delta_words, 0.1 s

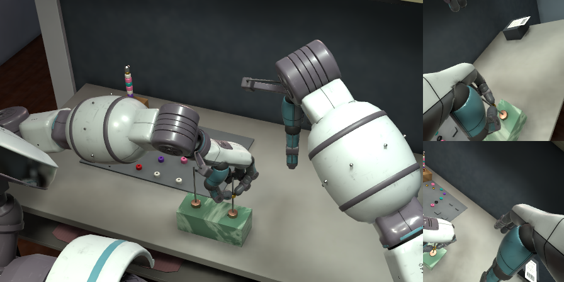R 151 765 992, 0 100 0, 26 0 96, 119, tips 21 -14 152, 30 130 154, 6 130 155. L 20 954 1031, 1 100 1, -82 1 -57, 0, tips 24 -44 133, 27 -72 135, 9 -55 81. Base. Camera 1071, -2 61 79, 100 3 0

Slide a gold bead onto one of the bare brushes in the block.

R right 0t500500500i500500500 L down 10 tipaway 0 open 1t500501500i500499500m500500500
